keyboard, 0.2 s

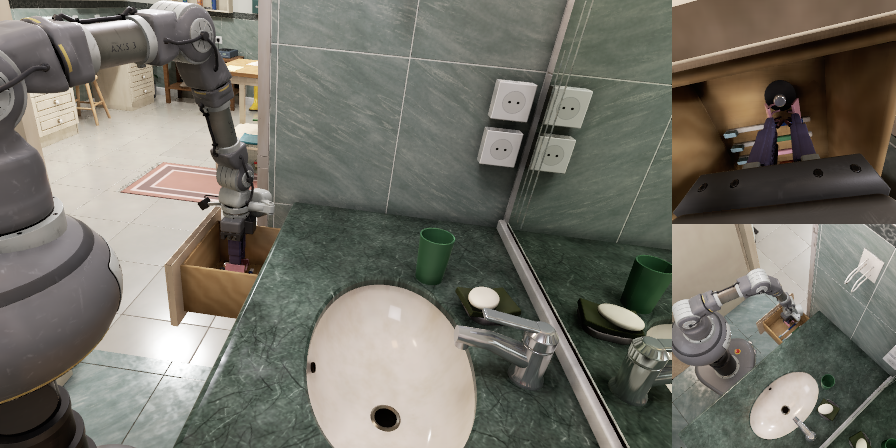R -202 609 964, 1 100 0, 12 0 99, 22. Camera 677, 4 45 89, 100 -9 0

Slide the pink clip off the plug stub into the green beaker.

> d7 r7 s1 x3
